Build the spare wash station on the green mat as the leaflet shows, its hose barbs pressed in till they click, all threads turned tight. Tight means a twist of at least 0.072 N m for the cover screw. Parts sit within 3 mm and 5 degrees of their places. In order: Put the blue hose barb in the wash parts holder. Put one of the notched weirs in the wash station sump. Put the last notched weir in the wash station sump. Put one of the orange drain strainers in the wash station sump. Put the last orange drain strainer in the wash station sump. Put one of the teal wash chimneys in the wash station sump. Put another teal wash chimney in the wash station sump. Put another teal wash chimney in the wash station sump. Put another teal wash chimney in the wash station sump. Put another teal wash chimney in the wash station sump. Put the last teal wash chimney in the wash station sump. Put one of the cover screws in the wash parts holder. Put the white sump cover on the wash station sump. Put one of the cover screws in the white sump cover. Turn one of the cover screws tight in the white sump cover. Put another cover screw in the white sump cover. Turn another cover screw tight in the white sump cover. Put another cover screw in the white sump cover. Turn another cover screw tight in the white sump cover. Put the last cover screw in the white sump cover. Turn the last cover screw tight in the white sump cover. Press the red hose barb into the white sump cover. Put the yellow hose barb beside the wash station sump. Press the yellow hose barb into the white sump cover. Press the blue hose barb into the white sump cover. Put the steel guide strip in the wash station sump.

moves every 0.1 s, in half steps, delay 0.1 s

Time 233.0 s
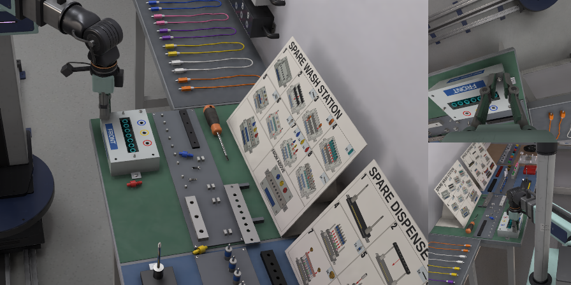C541 R455768580499600500489500599014e434708593

R500500500502342499500
R500500500502342499500
R500500500500340500500
R500500500500340500500
R500500500500340500500
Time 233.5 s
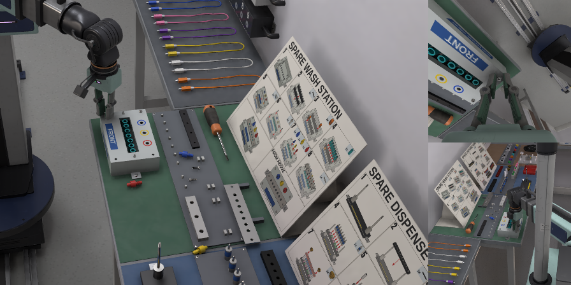C541 R455768580500600500407500536014e434708593

R500500500500342500500
R500500500502342499500
R500500500502342499500
R500500500500342500500
R500500500500342500500
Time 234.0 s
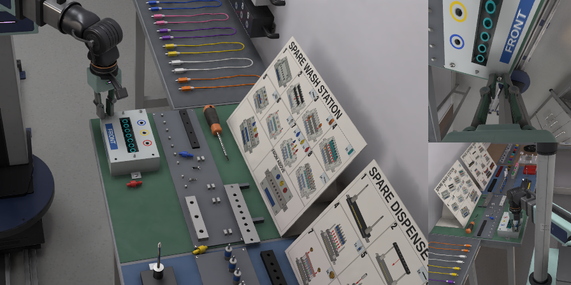C541 R455768580500600500426500433014e434708593

R500500500500342500500
R500500500500340500500
R500500500500340500500
R500500500500340500500
R500500500500342500500
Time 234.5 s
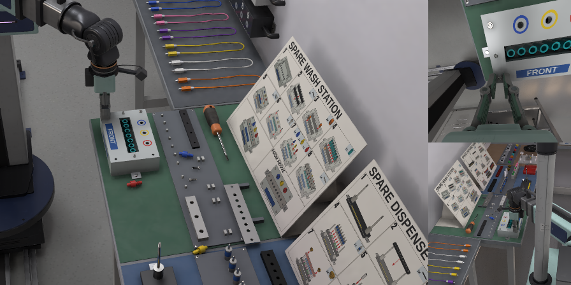C541 R455768580500600500527500404014e434708594

R500500500502342499500
R500500500502342499500
R500500500500342500500
R500500500500342500500
R500500500500342500500
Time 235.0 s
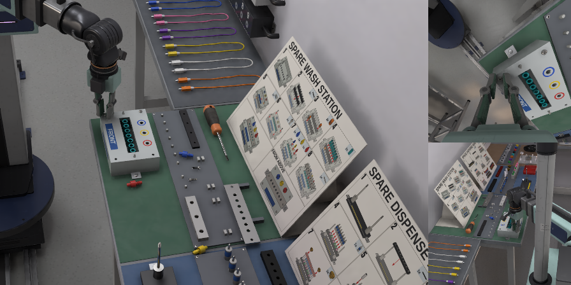C541 R455768580500600500598500480014e434708593

R500500500500348500485
R500500500500390500500
R500500500500438500500
hold
R499500498500492500500
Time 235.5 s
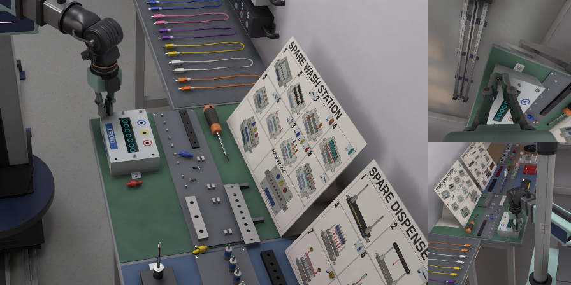C541 R455768580500600500577500564008e434708594

hold
hold
hold
R500500500500550500500
R500500500500600500500
